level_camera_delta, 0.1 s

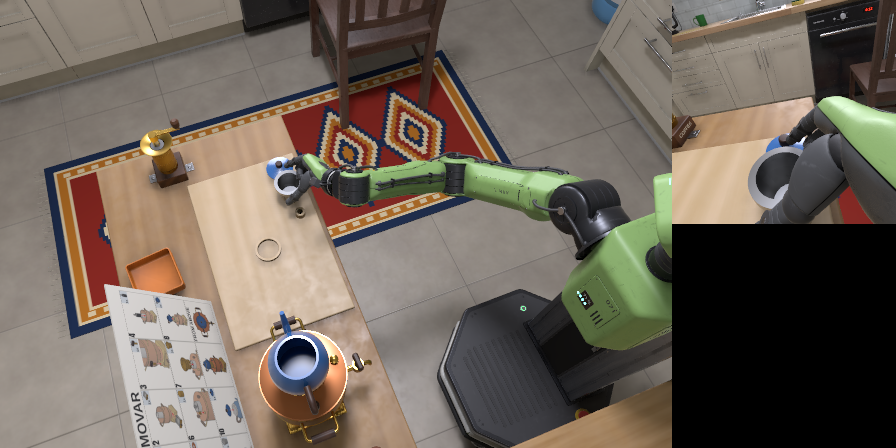R -130 1179 708, -71 71 -6, -8 0 100, 62, tips 15 -6 124, 15 99 126, 6 44 74, -10 40 66. Camera 1249, -1 89 45, 100 1 0

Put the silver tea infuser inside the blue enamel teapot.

R500501500500500500499t500502500i500499500m500500500r500500500
